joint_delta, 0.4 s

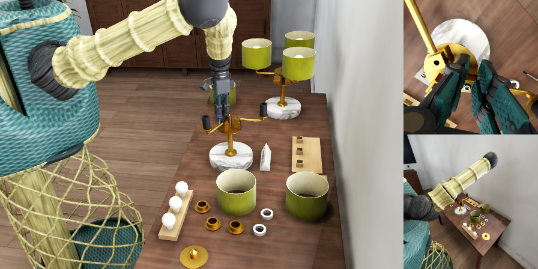R joints 127 43 35 122 -79 -54 -102, 614 -231 222, -1 0 -100, 27 96 0, 15. Torso joints 688. Base. Camera 0 -1370 937, 35 77 -53, 89 -46 -7

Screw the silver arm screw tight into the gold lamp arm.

R495513506501490491334485 B500500500
